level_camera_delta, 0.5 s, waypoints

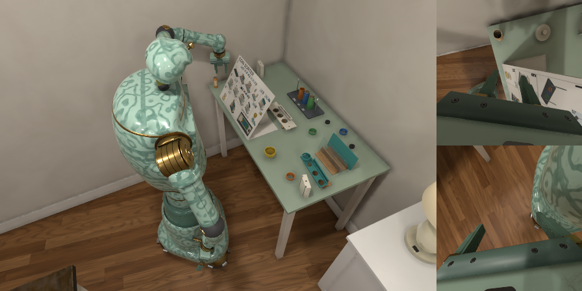R -213 1447 475, -39 91 -13, 2 15 99, 110. L -64 1005 1424, 0 99 12, 100 0 -5, 45. Base. Camera 1956, -6 77 64, 100 8 0

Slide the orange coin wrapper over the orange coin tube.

R500500500 L456586583504495500500 B500500500
